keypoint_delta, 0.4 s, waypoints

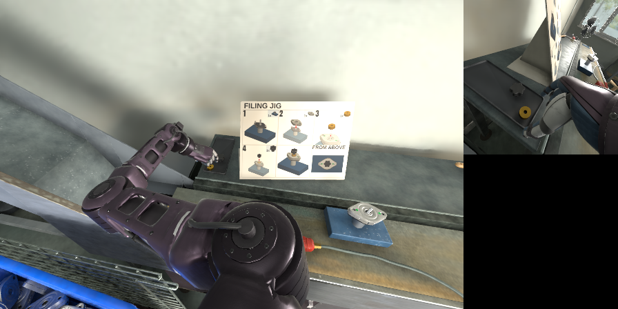R -98 509 531, 2 95 32, 100 0 -7, 45, tips 13 -1 105, 13 78 105, 5 37 63, -9 34 56, -18 33 50. Base. Head -72 42. Camera 577, 0 67 74, 100 0 0

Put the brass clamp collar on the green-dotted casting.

R507517508516498503484498506t500516500i500486500m500500499r500500499l500500500 B500500500 E501500
